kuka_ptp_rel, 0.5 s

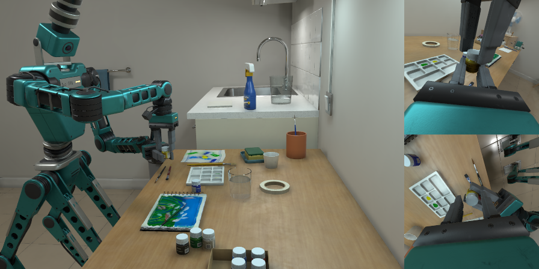R joints 81 26 -82 90 -98 94 164, 481 -91 119, 0 0 -100, -98 20 0, 42. L joints 7 3 -33 95 -109 20 -63, 481 -92 82, 63 -78 0, -78 -63 0, 28. Torso joints 136. Camera 796 -1256 451, -15 96 -24, 99 14 -5

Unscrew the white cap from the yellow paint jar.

R: PTP_REL {A1 -0.03, A2 0.05, A3 0.01, A4 0.13, A5 -0.01, A6 -0.01, A7 0.00}
R: GRIP(0.0)
L: GRIP(0.5)
